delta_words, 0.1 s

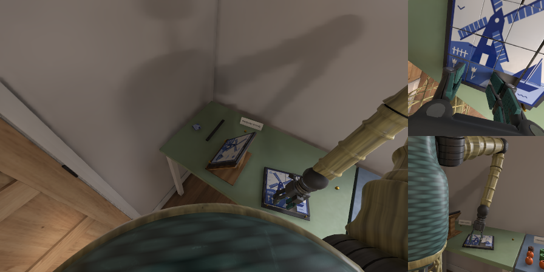R 384 842 280, -24 97 -7, 93 21 -30, 56. Camera 883, 0 77 64, 100 0 0

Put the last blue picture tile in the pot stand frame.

R right 3 up 5 tipaway 0
